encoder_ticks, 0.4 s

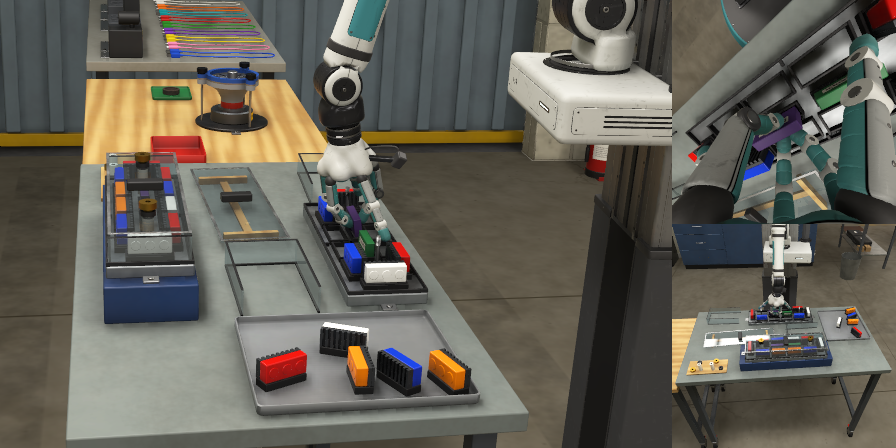R joints 0 43 120 -11 27 4, 440 -24 910, -17 -8 -98, 98 9 -18, 10, tips 0 -14 146, 99 -32 140, 7 11 146, -8 10 146, -99 -32 141. Torso joints 836. Base. Camera 696 1819 1583, -11 -93 -35, -99 10 5
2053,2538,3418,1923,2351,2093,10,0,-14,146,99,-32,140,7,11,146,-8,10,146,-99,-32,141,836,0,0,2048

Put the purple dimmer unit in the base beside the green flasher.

2059,2527,3453,1937,2277,2075,0,0,2,136,100,-32,140,3,-1,139,-3,-4,138,-100,-33,140,836,0,0,2048
